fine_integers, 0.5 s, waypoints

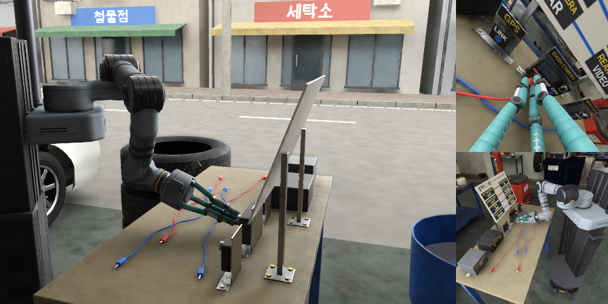R 467 -303 47, 77 -53 -36, 30 -21 93, 14. Base. Camera 154 -1252 461, 29 93 -23, 95 -30 1
46679,-30276,4685,17662,9298,6377,1422,0,0,0

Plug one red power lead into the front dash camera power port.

48088,-31305,4616,17693,9216,6321,20,-1,-12,-2
